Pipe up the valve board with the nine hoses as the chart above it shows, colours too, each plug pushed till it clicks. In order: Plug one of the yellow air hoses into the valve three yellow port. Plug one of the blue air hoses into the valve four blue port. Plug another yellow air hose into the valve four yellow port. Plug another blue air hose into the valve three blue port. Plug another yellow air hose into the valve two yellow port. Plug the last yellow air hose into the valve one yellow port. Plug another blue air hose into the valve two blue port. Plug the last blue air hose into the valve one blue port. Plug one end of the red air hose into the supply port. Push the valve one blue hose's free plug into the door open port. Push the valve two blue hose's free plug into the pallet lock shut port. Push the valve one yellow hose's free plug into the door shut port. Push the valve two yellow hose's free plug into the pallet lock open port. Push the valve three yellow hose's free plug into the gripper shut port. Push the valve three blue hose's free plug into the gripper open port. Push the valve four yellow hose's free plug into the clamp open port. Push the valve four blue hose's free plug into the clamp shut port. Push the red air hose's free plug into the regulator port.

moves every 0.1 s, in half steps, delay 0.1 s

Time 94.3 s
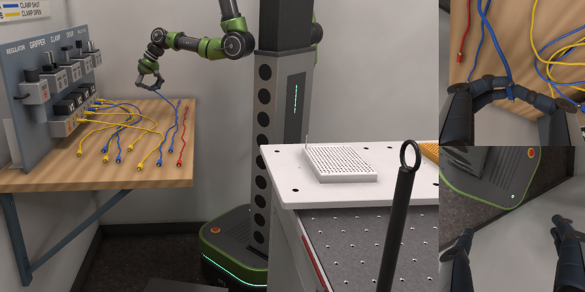C522 R582679682463592515411460522126t500425646i512574647m488574647e596536669 L425592652496596528413510453003t500509627i512489630m488488632e518539604

hold
hold
L472500495500490500500
L444500485501480498500
L431500463502468497500
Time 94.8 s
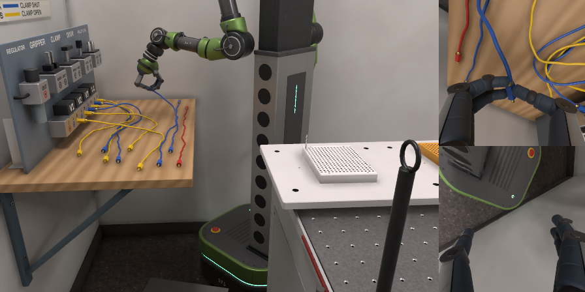C522 R582679682463592515411460522126t500425646i512574647m488574647e596536669 L421592651495596528415510449003t500509627i512489630m488488632e516540606

L437502440502462494500
L446502424502456494500
L452500416502454494500t500486491i500512493m500516490
L456500414501454496500t500484489i500514492m500518489
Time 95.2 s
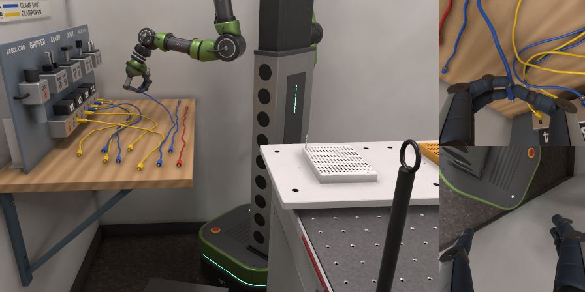C522 R582679682463592515411460522126t500425646i512574647m488574647e596536669 L411593640492596528430514430003t500509627i512489630m488488632e510542613

L456500414501454496500t500483487i500515490m500519487
L456502414501454496500
L453502415502454494500
L449506412502454494500
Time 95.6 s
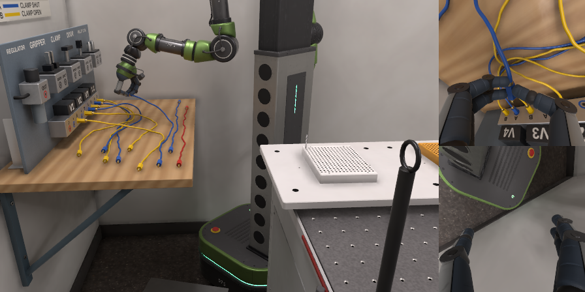C522 R582679682463592515411460522126t500425646i512574647m488574647e596536669 L403593626487596527451517414003t500509627i512489630m488488632e504543617

L446514410500454493500
L439532410499458494500
L431548414501464496500
L426564421500474497500
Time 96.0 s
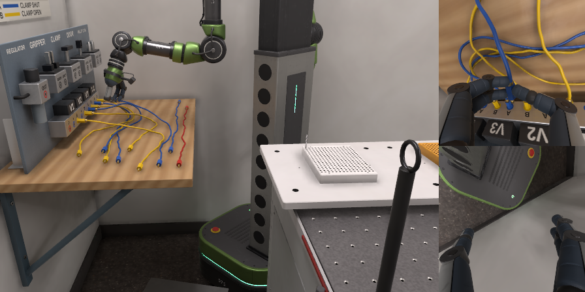C522 R582679682463592515411460522126t500425646i512574647m488574647e596536669 L392598611484596524475520405003t500509627i512489630m488488632e491544619

L424568431500480497500
L428552453
L435530474500494500500
L458510490
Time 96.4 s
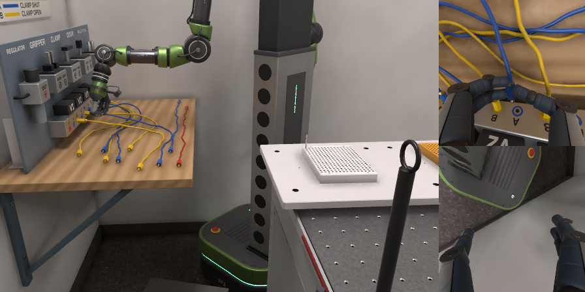C522 R582679682463592515411460522126t500425646i512574647m488574647e596536669 L379607602484596523484521404003t500509627i512489630m488488632e477543617

hold
Lt500484488i500514491m500518488
Lt500487491i500511493m500515490
Lt500488492m500515491
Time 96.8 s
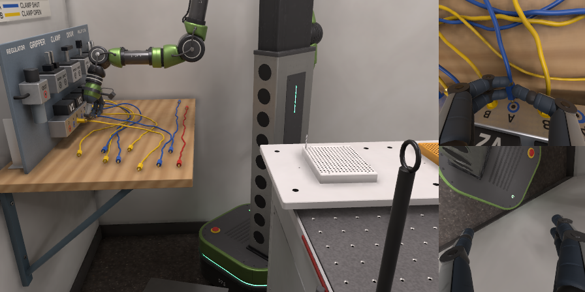C522 R582679682463592515411460522126t500425646i512574647m488574647e596536669 L377607601483596523484521403003t500509627i512489630m488488632e474542616

hold
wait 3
L491498499
L481500499
L477500498
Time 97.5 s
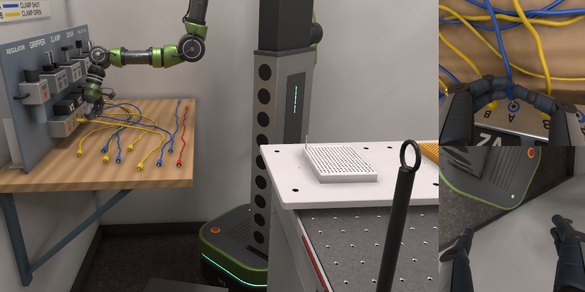C522 R582679682463592515411460522126t500425646i512574647m488574647e596536669 L376607601483596523484520403003t500509627i512489630m488488632e473542616

L480500500
L481498499
L483498500
L484498498t500487492
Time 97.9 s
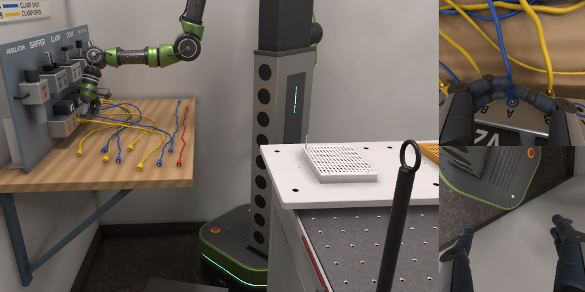C522 R582679682463592515411460522126t500425646i512574647m488574647e596536669 L372608601484596523484520403003t500509627i512489631m488488632e469541616

L481498499499498502500t500485490i500513492m500517490
L478498499t500483488i500514491m500519488
L478498499t500483487i500515490
L477498498
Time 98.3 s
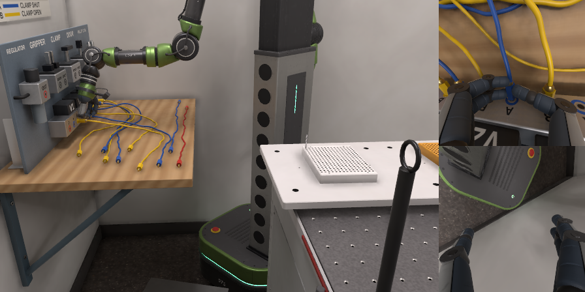C522 R582679682463592515411460522126t500425646i512574647m488574647e596536669 L371608601484596523484520403003t500508627i512489631m488487632e467541616

L474498499
L472496497
L470496498
hold
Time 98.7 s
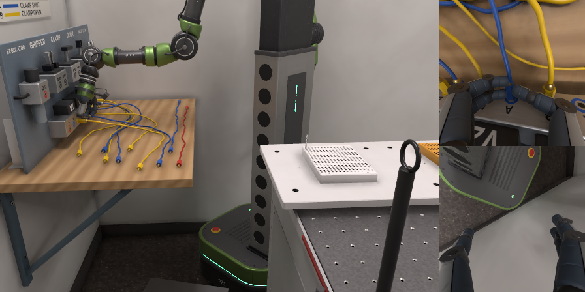C522 R583679682462591515411460522126t500425646i512574647m488574647e596536669 L370608601484596523484520403003t500508627i512489630m488487632e466540616

L478498499
L486498500
L493498500
L500498500
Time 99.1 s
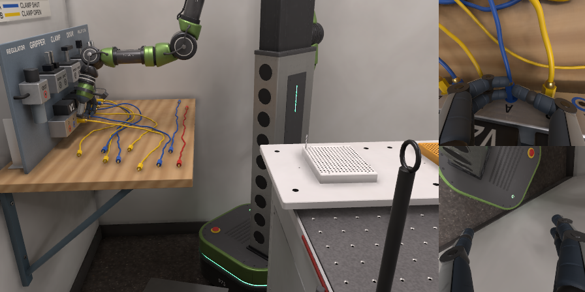C522 R583679682462591515411460522126t500425646i512574647m488574647e596536669 L370608601483596523484520403003t500508627i512489630m488487632e466541616

L506498502
L506498502
L506498502
Lt500484488i500514491m500518488
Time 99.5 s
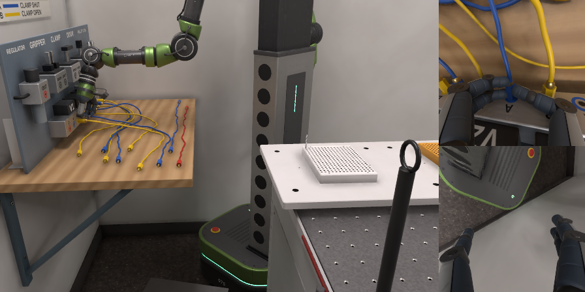C522 R582679682463592515411460522126t500425646i512574647m488574647e596536669 L370608601483596523484520403003t500508627i512489630m488487632e468541616

Lt500487491i500511493m500516490
Lt500485490i500513492m500517489
Lt500484488i500514491m500519488
L504498501t500485490i500513492m500517489
L502498501t500492495i500508495m500511493
L500498500t500505501i500498499m500499497
Lt500509502i500495500m500496498
